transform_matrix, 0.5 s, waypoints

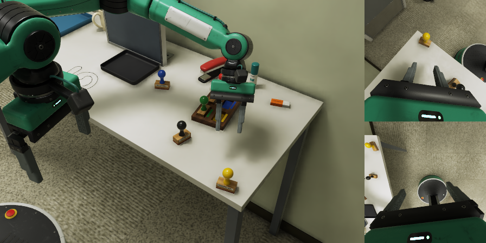R 577 36 337, 0 0 -100, 0 -100 0, 110. L 728 446 108, 15 -49 -86, -95 -30 1, 45. Camera 952 -249 774, -35 66 -67, 89 45 -1
right matrix: 1.000 0.000 -0.002 0.577 0.000 -1.000 -0.002 0.036 -0.002 0.002 -1.000 0.337; gripper: 0.110
left matrix: 0.263 -0.953 0.149 0.728 -0.820 -0.302 -0.487 0.446 0.509 0.005 -0.861 0.108; gripper: 0.045

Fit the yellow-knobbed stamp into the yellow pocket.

right matrix: 1.000 -0.001 -0.001 0.577 -0.001 -1.000 -0.001 0.036 -0.001 0.001 -1.000 0.337
left matrix: 0.048 -0.999 0.027 0.772 -0.861 -0.055 -0.506 0.359 0.506 0.001 -0.862 0.089
